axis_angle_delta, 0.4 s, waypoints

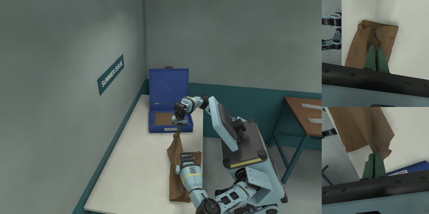R 510 -171 270, -1 1 -100, 100 0 -1, 2. L 439 201 164, 1 1 -100, 100 2 1, 4. Base. Camera 444 1058 1292, 14 -82 -55, -99 -17 1

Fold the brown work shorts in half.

right position: -3.4 -0.2 -2.0; rotation: -0.09 0.82 0.57 1.6; gripper: 0.2
left position: -0.7 0.2 -1.0; rotation: -0.20 0.98 0.02 1.5; gripper: 0.1
base: 0.0 0.0 0.0
